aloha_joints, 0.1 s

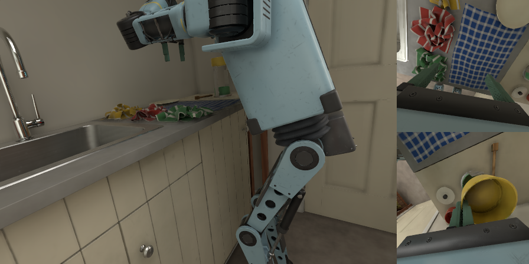R joints -3 96 43 108 103 -108 -55, 361 -491 1140, -1 1 -100, 98 -21 -1, 3. L joints 111 -1 -65 83 89 -115 85, 429 -56 1149, 0 0 -100, 0 -100 0, 110. Torso joints 465. Base. Camera -163 771 1064, 51 -82 -26, -86 -50 -12
[1.937, -0.021, -1.132, 1.457, 1.555, -2.013, 1.482, 1.00, -0.058, 1.682, 0.756, 1.881, 1.800, -1.888, -0.953, 0.03, 0.465, 0.000, 0.000, 0.000]

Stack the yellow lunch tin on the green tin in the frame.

[1.936, -0.020, -1.132, 1.458, 1.555, -2.013, 1.482, 1.00, -0.063, 1.674, 0.749, 1.888, 1.788, -1.876, -0.954, 0.00, 0.465, 0.000, 0.000, 0.000]
